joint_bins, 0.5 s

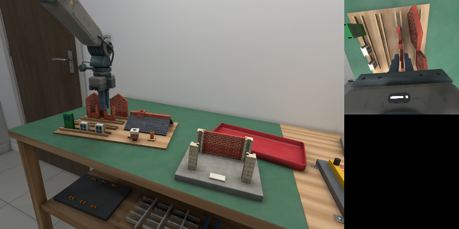R joints -43 53 5 69 -5 57 91, 511 459 76, 0 0 -100, 68 74 0, 14. Torso joints 530. Camera 361 -291 305, 50 80 -33, 85 -52 5

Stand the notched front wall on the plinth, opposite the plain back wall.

128 129 128 128 128 128 128 18 128
